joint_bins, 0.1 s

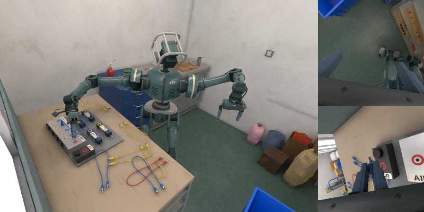R joints 78 82 -75 84 -72 51 45, 551 -484 145, 66 29 -70, -50 -53 -69, 12. L joints -11 116 23 103 117 -94 21, 381 412 242, 0 0 -100, 0 -100 0, 110. Torso joints 370. Base. Camera 1253 -32 817, -85 1 -52, -4 100 8

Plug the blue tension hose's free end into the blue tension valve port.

127 138 129 125 140 135 140 0 128 128 128 128 128 128 128 255 128 128 128 128
